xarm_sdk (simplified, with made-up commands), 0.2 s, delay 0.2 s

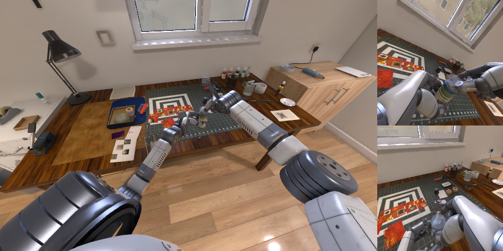R 566 228 175, -1 59 -81, 100 0 -1, 22, tips 15 19 124, 15 68 125, 6 44 71, -10 40 63, -21 39 57. L 559 232 116, 72 -60 -35, -65 -76 -3, 32, tips 15 -22 124, 21 -69 125, 4 -69 125, -13 -66 121, -28 -65 109. Camera 109 42 562, 60 36 -71, 52 -86 0
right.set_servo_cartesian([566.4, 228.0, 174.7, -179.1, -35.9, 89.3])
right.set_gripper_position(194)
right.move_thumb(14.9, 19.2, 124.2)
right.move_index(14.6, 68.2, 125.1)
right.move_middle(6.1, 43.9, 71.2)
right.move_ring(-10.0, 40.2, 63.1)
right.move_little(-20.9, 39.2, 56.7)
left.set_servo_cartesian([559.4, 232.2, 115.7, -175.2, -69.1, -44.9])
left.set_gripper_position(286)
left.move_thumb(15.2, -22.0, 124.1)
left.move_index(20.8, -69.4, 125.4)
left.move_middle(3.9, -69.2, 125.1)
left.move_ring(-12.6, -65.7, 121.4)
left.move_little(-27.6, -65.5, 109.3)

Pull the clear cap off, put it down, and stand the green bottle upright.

right.set_servo_cartesian([566.3, 227.9, 183.6, -179.1, -35.9, 89.3])
right.set_gripper_position(61)
right.move_thumb(17.1, 45.8, 117.4)
right.move_index(18.6, 43.1, 116.1)
right.move_middle(6.1, 43.9, 67.1)
right.move_ring(-9.9, 40.2, 59.5)
right.move_little(-20.8, 39.2, 53.8)
left.set_servo_cartesian([559.2, 232.3, 115.8, -175.2, -69.1, -44.9])
left.set_gripper_position(154)
left.move_thumb(16.0, -43.7, 118.2)
left.move_index(20.1, -56.8, 122.1)
left.move_middle(4.2, -62.7, 123.0)
left.move_ring(-12.3, -62.3, 120.4)
left.move_little(-27.5, -65.4, 109.3)
